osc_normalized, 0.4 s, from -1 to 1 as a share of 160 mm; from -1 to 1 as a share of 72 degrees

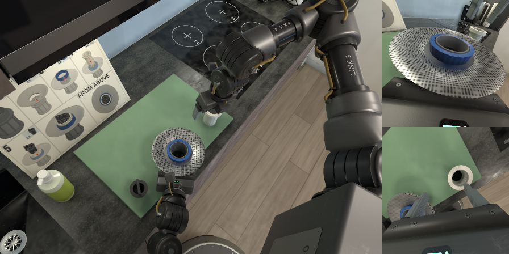R 424 -405 1045, 15 -9 -98, -51 -86 0, 88. L 432 -244 947, 45 -86 -26, -89 -46 0, 66. Camera 305 58 1722, 17 -48 -86, -85 -52 12

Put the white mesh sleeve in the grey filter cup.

[-0.050, -0.224, -0.010, -0.020, -0.032, -0.006, -0.60, 0.000, 0.000, 0.000, 0.000, 0.000, 0.000, 0.10]
